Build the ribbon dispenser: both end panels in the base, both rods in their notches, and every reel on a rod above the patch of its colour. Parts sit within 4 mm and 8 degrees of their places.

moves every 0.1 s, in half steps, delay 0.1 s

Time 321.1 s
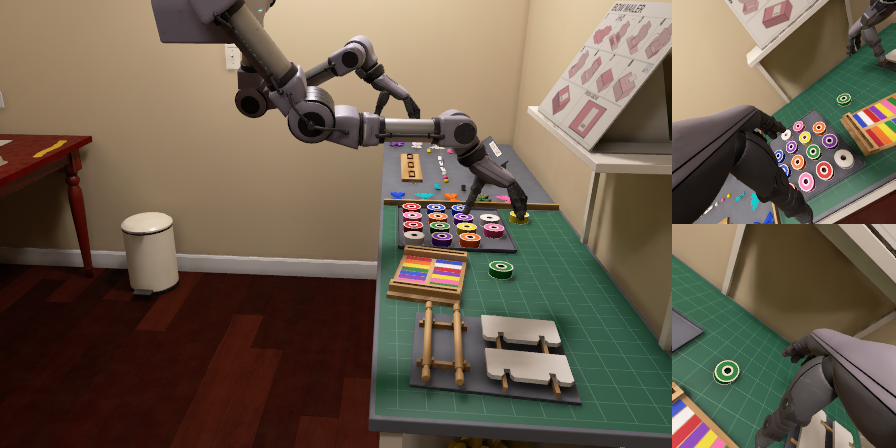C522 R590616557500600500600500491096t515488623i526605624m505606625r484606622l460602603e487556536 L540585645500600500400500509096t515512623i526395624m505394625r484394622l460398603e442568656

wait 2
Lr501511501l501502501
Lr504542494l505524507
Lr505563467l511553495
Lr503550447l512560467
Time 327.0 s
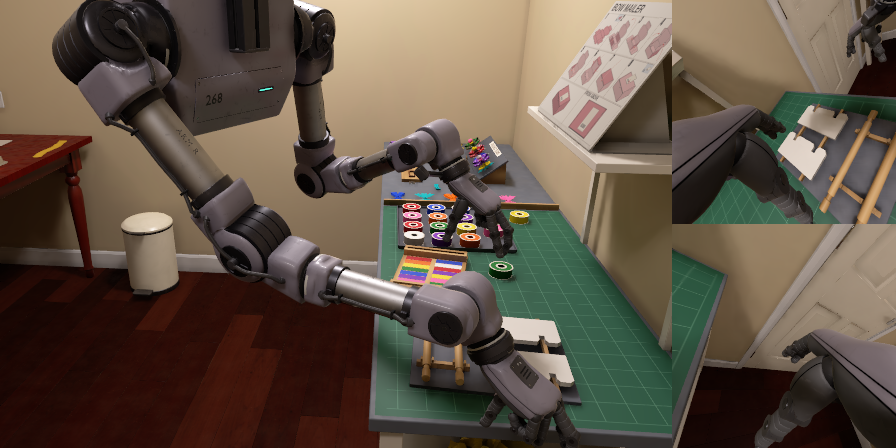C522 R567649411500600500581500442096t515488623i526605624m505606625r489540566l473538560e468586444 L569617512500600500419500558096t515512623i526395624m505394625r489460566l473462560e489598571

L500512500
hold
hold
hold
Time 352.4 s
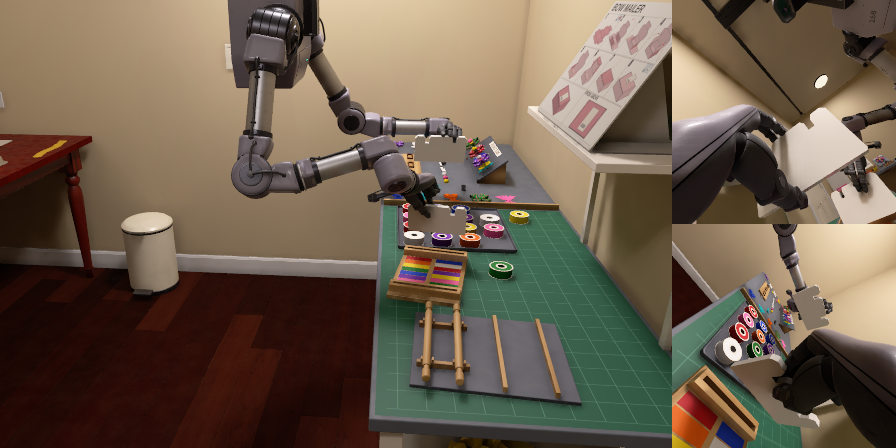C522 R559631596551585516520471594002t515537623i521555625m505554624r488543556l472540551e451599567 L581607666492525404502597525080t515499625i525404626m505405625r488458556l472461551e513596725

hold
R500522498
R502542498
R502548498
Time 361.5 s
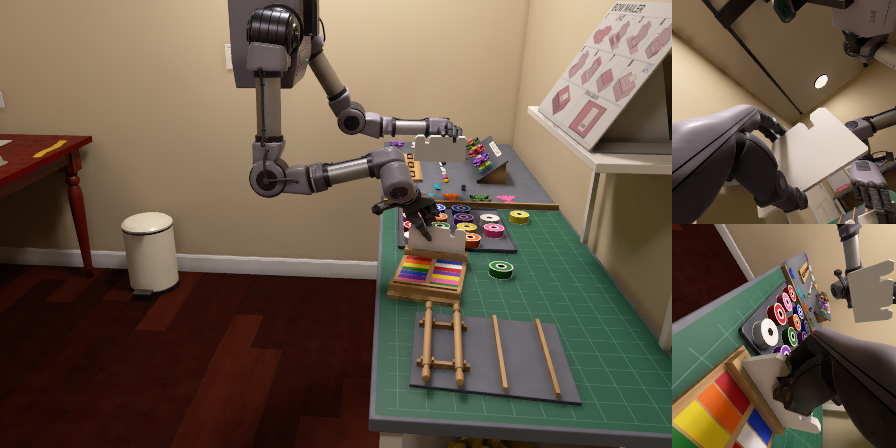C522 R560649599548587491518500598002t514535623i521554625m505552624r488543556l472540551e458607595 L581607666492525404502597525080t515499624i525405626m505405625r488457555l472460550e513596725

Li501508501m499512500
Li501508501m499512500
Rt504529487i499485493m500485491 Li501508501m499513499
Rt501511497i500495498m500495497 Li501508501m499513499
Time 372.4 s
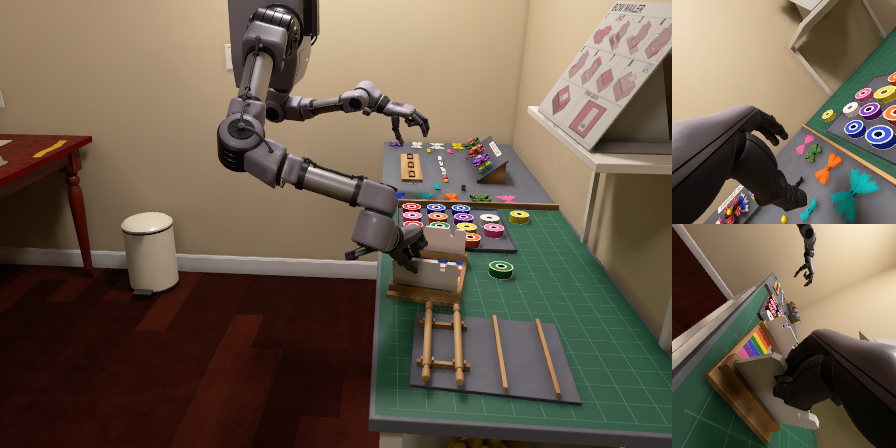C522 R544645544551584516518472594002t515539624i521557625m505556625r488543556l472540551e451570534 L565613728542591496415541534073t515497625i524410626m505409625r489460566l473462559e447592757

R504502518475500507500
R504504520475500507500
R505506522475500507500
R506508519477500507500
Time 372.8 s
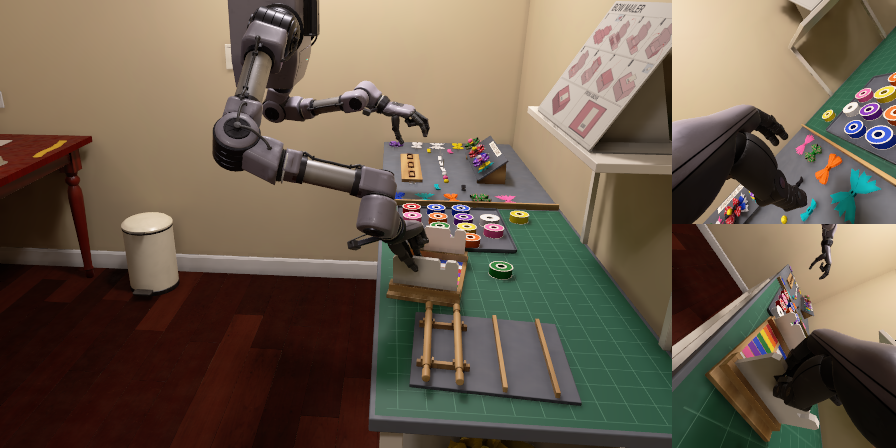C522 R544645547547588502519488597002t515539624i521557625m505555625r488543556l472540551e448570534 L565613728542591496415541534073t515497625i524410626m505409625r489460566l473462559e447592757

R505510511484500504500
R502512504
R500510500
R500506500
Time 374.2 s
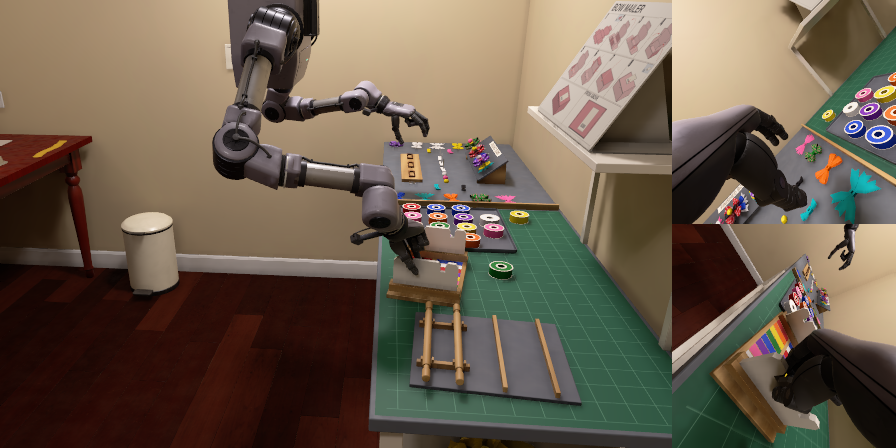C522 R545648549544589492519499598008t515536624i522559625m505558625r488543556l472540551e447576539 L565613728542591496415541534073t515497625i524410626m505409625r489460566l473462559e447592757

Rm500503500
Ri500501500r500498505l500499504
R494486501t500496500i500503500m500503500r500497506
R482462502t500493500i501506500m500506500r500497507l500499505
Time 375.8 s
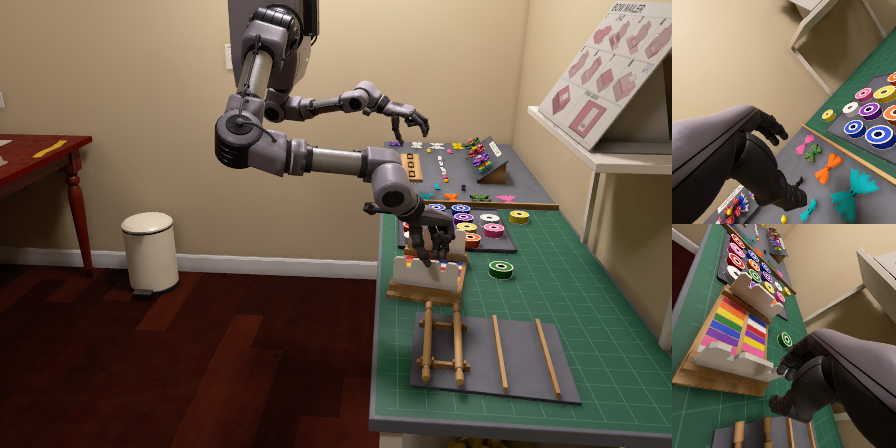C522 R554636535523597488568493573029t515525624i522569625m505569625r489540566l473538559e450569532 L565613728542591496415541534073t515497625i524410626m505409625r489460566l473462559e447592757

R518514444507536505500
R515514440507536507500
R513512438507538507500
R513512438507538505500
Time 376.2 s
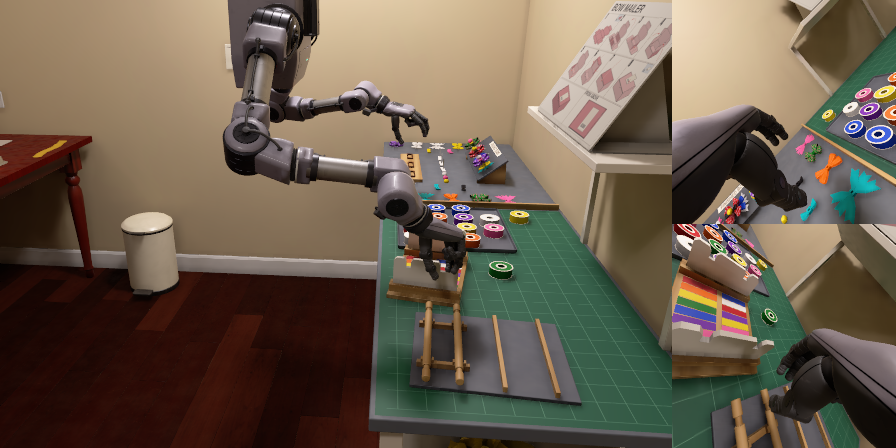C522 R557639523515598489585493552029t515525624i522569625m505569625r489540566l473538559e454573535 L565613728542591496415541533073t515497625i524410626m505409625r489460566l473462559e447592757

R509510439507536505500
R509508439509536505500
R507506439509538507500
R507504441509538507500
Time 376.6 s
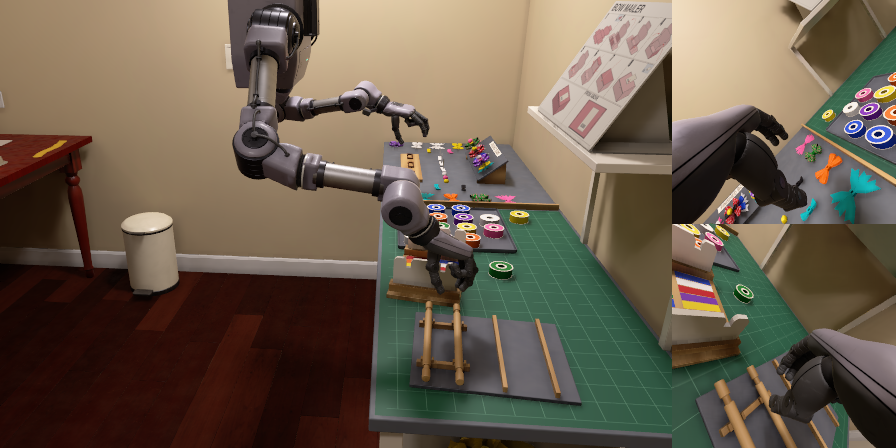C522 R559641511508599492596494527029t515525624i522569625m505569625r489540566l473538559e459575536 L565613728542591496415541534073t515497625i524410626m505409625r489460566l473462559e447592757

R506502443509536505500
R504502443509536505500
R502506445509536505500
R502516451508534503500
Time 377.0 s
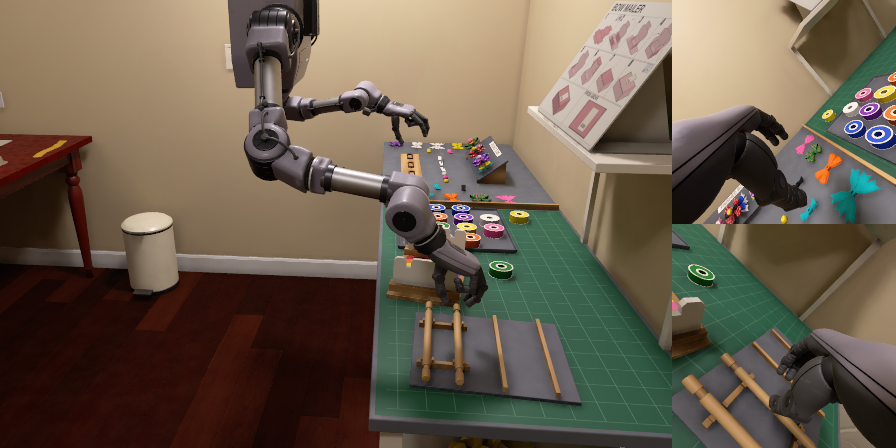C522 R560642499503600498600497501029t515525624i522569625m505569625r489540566l473538559e466576537 L565613728542591496415541534073t515497625i524410626m505409625r489460566l473462559e447592757

R502530466506526501500
R502544482
R500540496
R500522502498500500500
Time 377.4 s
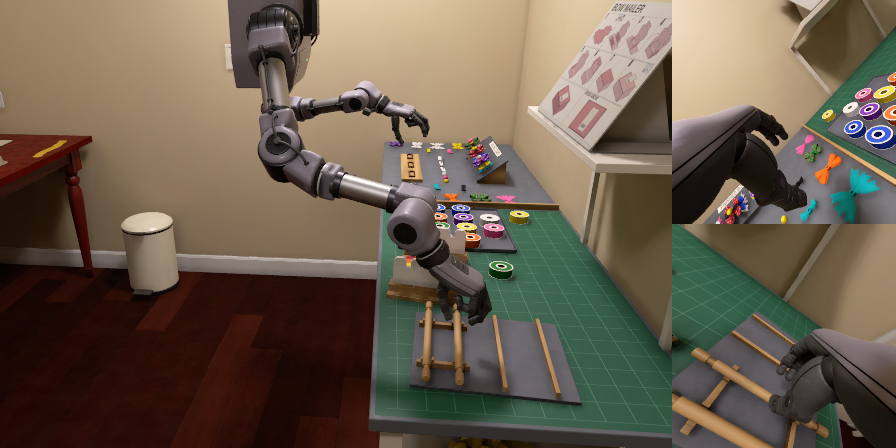C522 R560647491501600503598500482029t515525624i522569625m505569625r489540566l473538559e473579540 L565613728542591497415541534073t515497625i524410626m505409625r489460566l473462559e447592757

hold
hold
hold
R500518500t500503500i500498500m500497500
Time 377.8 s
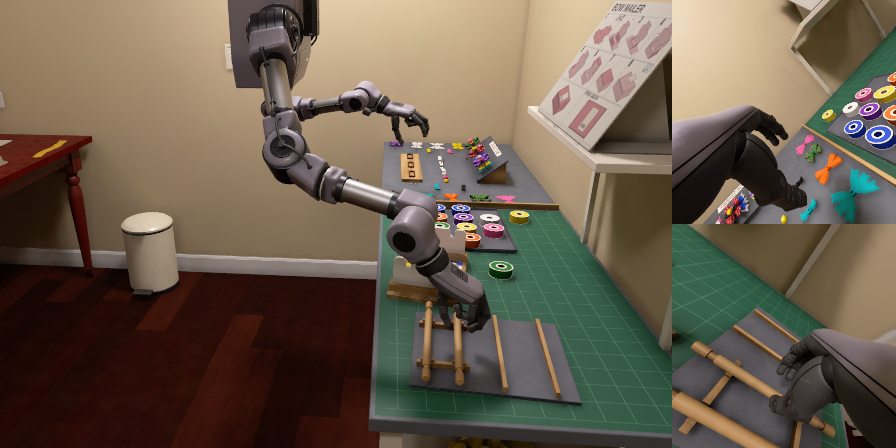C522 R560650492501600502598500482029t515525624i522569625m505569625r489540566l473538559e474580541 L565613728542591496415541533073t515497625i524410626m505409625r489460566l473462559e447592757

R500536498t500504500m500498500
R502544500500498502500t500501500i500499500m500499500
R502538498t500502500i500497500m500497500
R502522500t500503500i500496500m500495500
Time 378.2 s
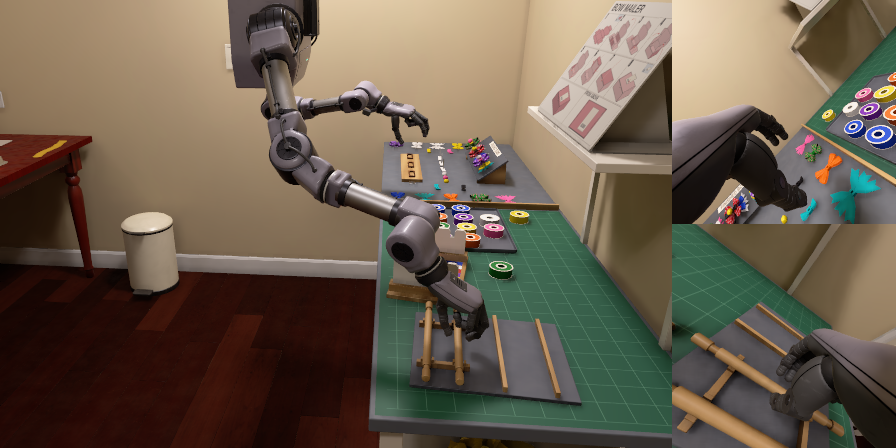C522 R560656491500600502598500483024t515528624i522567625m505567625r489540566l473538559e479581544 L565613728542591497415541534073t515497625i524410626m505409625r489460566l473462559e447592757

R498508498i500496500
Rt500504500i500496500m500495500
R500500500t500503500i500496500m500495500
Rt500503500i500496500m500495500
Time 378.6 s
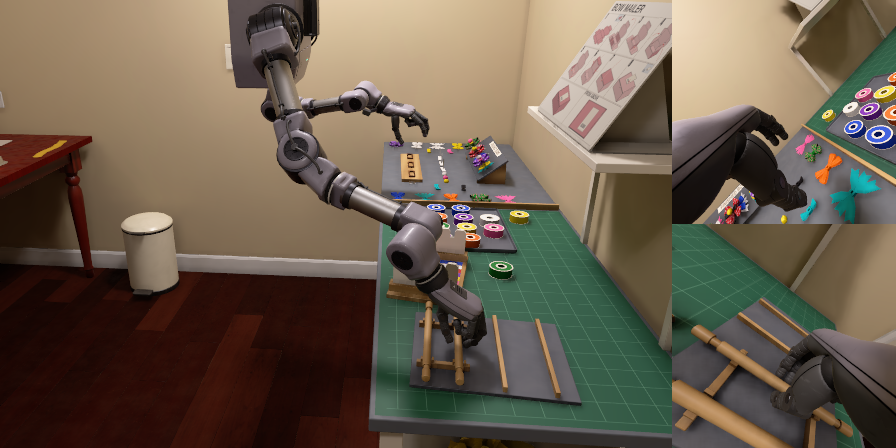C522 R560659491500600502599500483016t515531624i522563625m505562625r489540566l473538559e481581545 L565613728542591496415541533073t515497625i524410626m505409625r489460566l473462559e447592757

Rt500503500i500495500m500499500
Rt500499500i500495500m500501500
Rt500502499i500499499m500498499
Rt501511497i500496498m500494498r500500499l500500499
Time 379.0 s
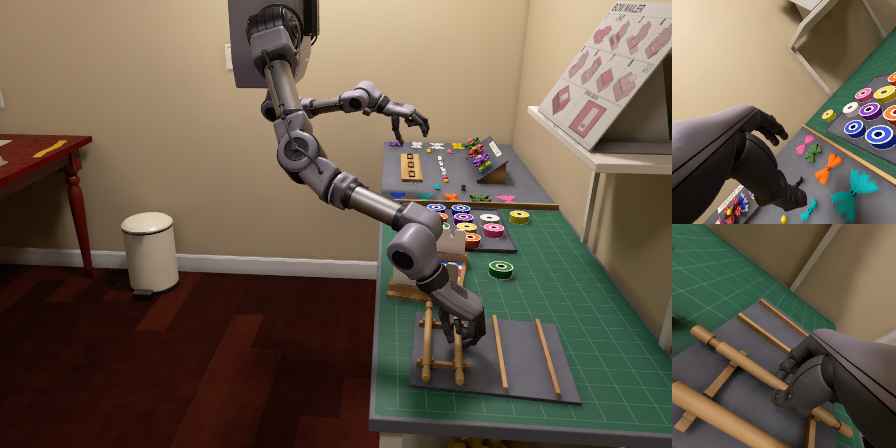C522 R560659491500600502599500483012t515532624i521559626m505559626r489540566l473538559e481581545 L565613728542591496415541534073t515497625i524410626m505409625r489460566l473462559e447592757

Rt502519494i499492497m500490496r500500497l500500497
R498502498t502521492i499490496m500490495
Rt502520493m500490495r500500497l500500498
Ri499490496m500489495r500500497l500500498
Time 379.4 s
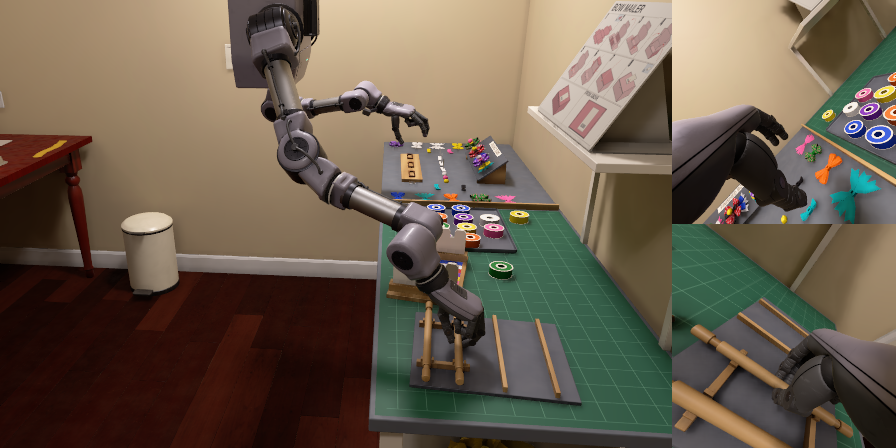C522 R560659491500600502599500483009t515534624i521558625m505558625r489540563l473538556e481581545 L565613728542591496415541534073t515497625i524410626m505409625r489460566l473462559e447592757

Rl500500498
Rr500500497l500500498
hold
R498486498r500501497l500501498
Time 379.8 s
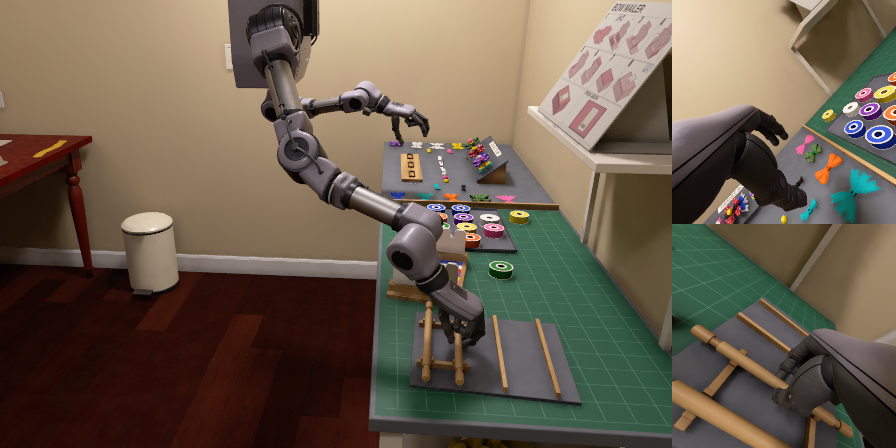C522 R560659491500600502599500483009t515534624i521558625m505558625r489540559l473538554e482581545 L565613728542591496415541534073t515497625i524410626m505409625r489460566l473462559e447592757

R498456498
R497428508
R495410529500502500500r500501499l500501498
R493416557
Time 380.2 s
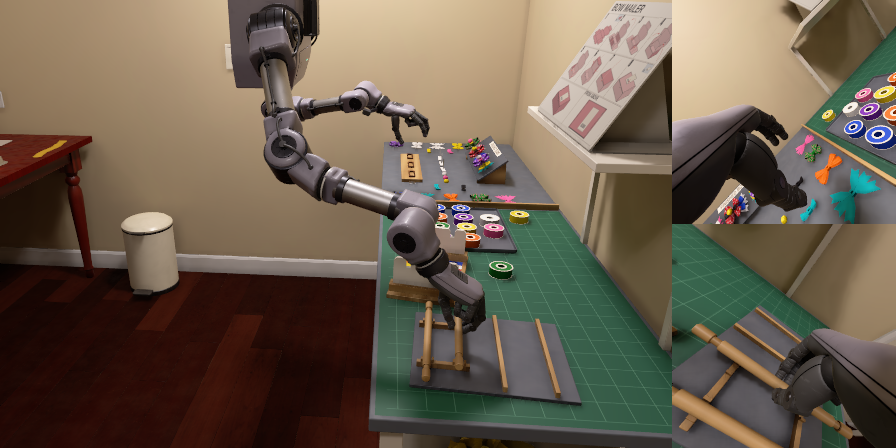C522 R560651491500600501599500483009t515534624i521558625m505558625r488541557l473539552e475580542 L565613728542591496415541534073t515497625i524410626m505409625r489460566l473462559e447592757

R490430584500504500500
R487446598502504500500r500501499l500501500
R488450604
R488452604502504500500
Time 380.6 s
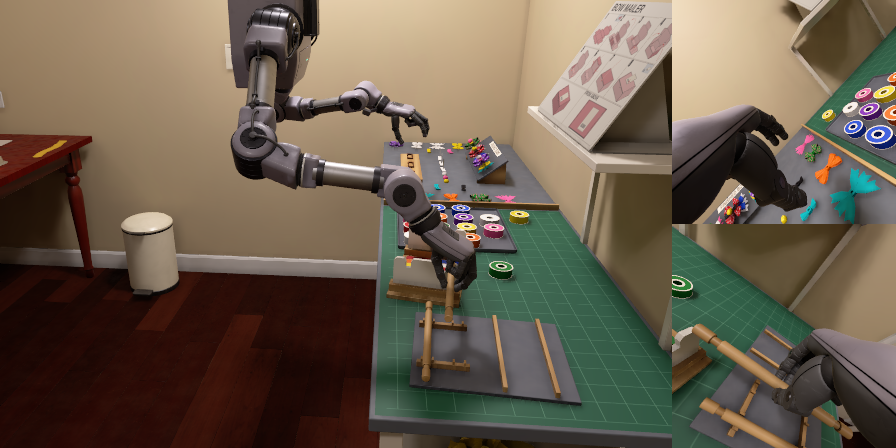C522 R558636507500600501598501480009t515534624i521558625m505558625r488542556l472540551e458575536 L565613728542591496415541534073t515497625i524410626m505409625r489460566l473462559e447592757

R486458606502504500500
R487468610502504500500
R487478610502504500500
R487490610502504500500
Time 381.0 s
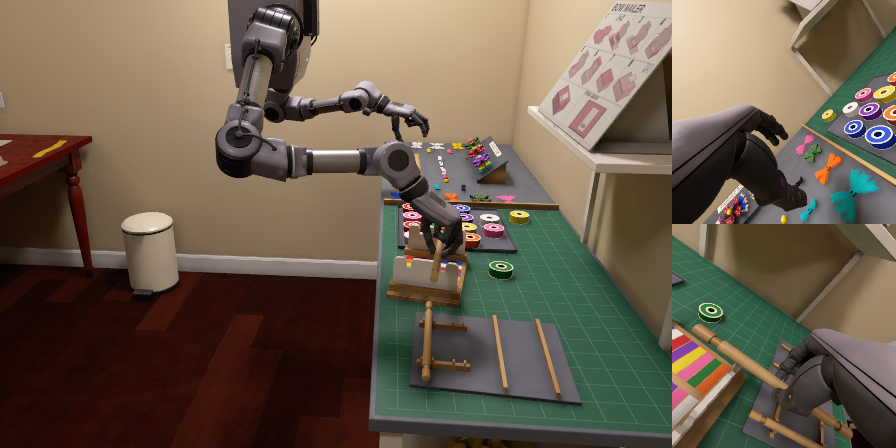C522 R555627531500600501597500477009t515534624i521558625m505558625r488543556l472540551e449575537 L565613728542591496415541533073t515497625i524410626m505409625r489460566l473462559e447592757

R487500612502504500500
R487510612500504500500
R487518614500504500500
R487524610500504502500
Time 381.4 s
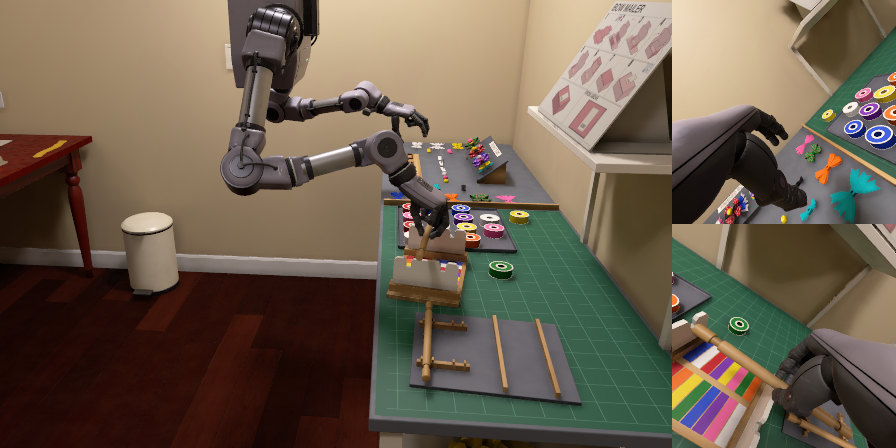C522 R552627555501600501597499474009t515534624i521558625m505558625r488543556l472540551e447592557 L565613728542591497415541533073t515497625i524410626m505409625r489460566l473462559e447593757

R486526606500504502500
R488534586
R494544549
R498540514
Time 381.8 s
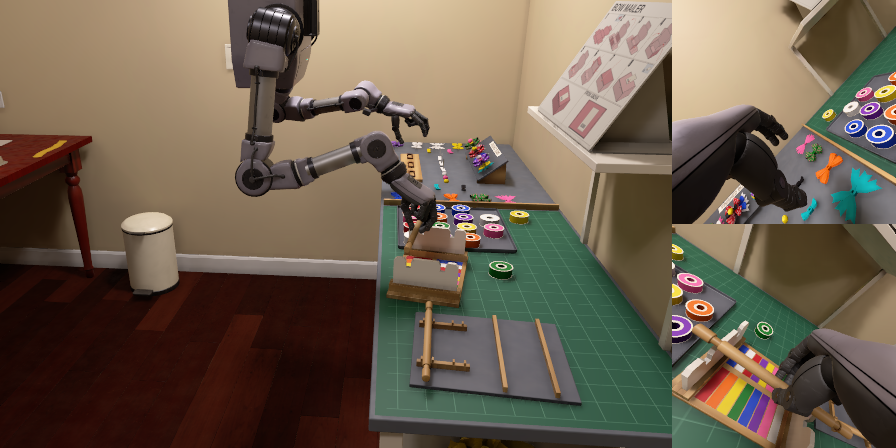C522 R549633574500600501596500472009t515534624i521558625m505558625r488543556l472540551e449606593 L565613729542591497415541534073t515497625i524410626m505409625r489460566l473462559e447593756

R500522500
R500506500502500500500
hold
hold
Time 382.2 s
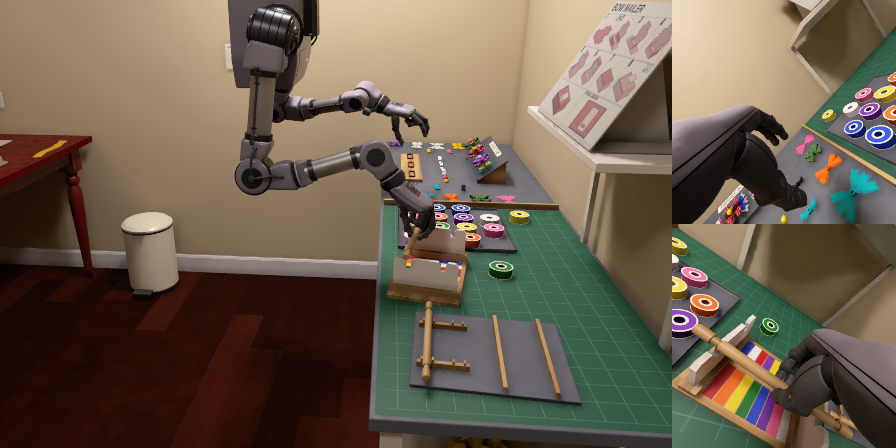C522 R549637575500600502596500472009t515534624i521558625m505558625r488543556l472540551e448606597 L565613728542591497415541534073t515497625i524410626m505409625r489460566l473462559e447592757

R502514498
R504528500500498498500
R502532500
R500528500
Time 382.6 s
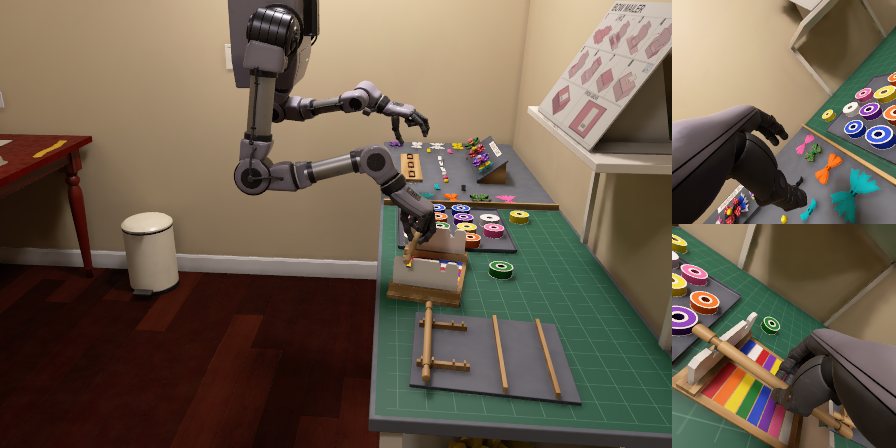C522 R549641575501600502596500473009t515534624i521558625m505558625r488543556l472540551e448606597 L565613728542591496415541534073t515497625i524410626m505409625r489460566l473462559e447592757

R500524500
R500520500
R500512500
R500504500
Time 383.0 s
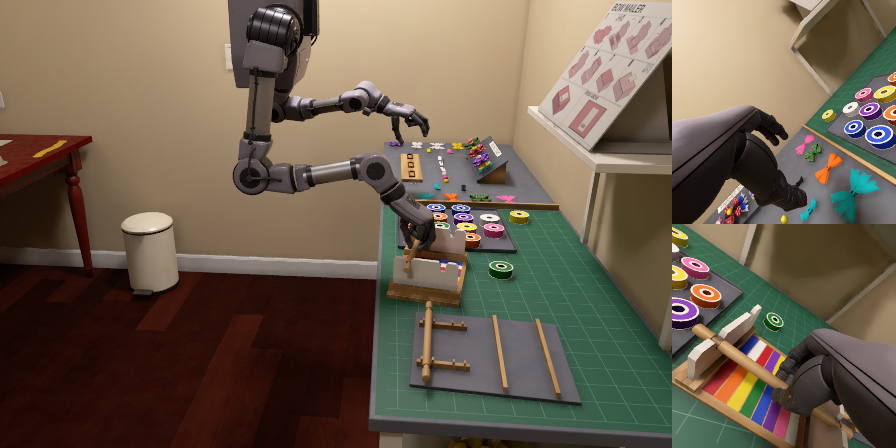C522 R549646575501600502596500473009t515534624i521558625m505558625r488543556l472540551e447606597 L565613728542591496415541534073t515497625i524410626m505409625r489460566l473462559e447592757

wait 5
R502498500
hold
hold
hold
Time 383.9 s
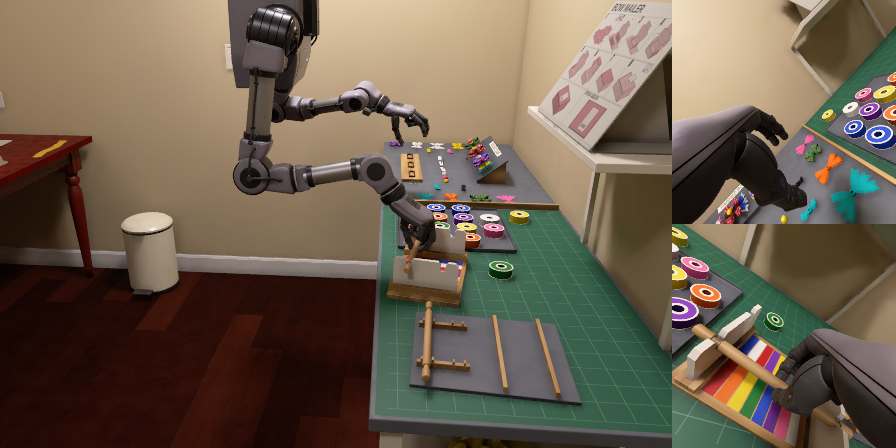C522 R550646575501600502596500473009t515534624i521558625m505558625r488543556l472540551e447606597 L565613728542591496415541534073t515497625i524410626m505409625r489460566l473462559e447592757

Rt502510497i500495499m500495498
Rt500499500i500499500m500499500
Ri500501500m500501500
hold
Rt500500499i500501500m500501500
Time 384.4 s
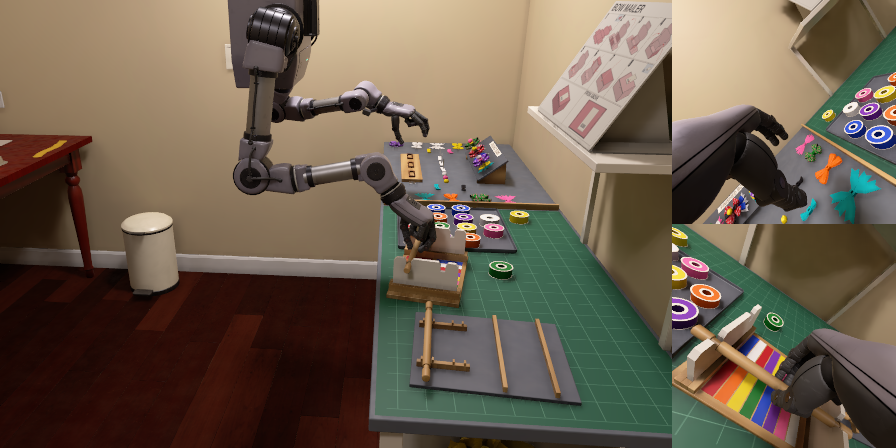C522 R550646575501600502596500473012t515531624i521559625m505559625r488543556l472540551e447606597 L565613728542591496415541534073t515497625i524410626m505409625r489460566l473462559e447592757

Ri500501500m500501500
Rt500497500i500503500m500503500
hold
Rt500498501m500503500r500499502l500499502
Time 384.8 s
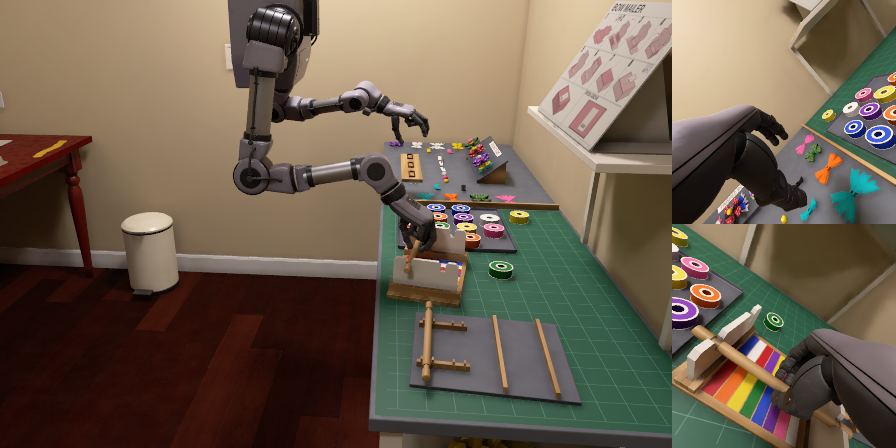C522 R550646575501600502596500473016t515530624i522561625m505561625r488543556l472540551e447606597 L565613728542591496415541534073t515497625i524410626m505409625r489460566l473462559e447592757

Rt500500501i500502500m500502500r500499505l501498505
R500484500t500498500i500504500m500504500r500498507l501498506
R500454500t500496500i501506500m500506500r500498506l500499505
R499438476500498500500r500499505l500499503
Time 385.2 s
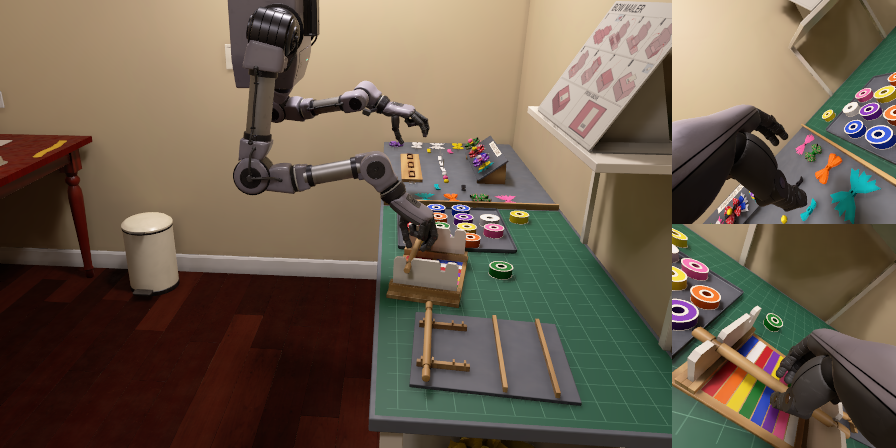C522 R550643575501600502596500473022t515528624i522565625m505565625r489541562l473538556e447606597 L565613728542591496415541534073t515497625i524410626m505409625r489460566l473462559e447592757

R497444438l500499502
R495460402500496500500r500500502
R495474386500496500500l500500501
R494486382500496500500
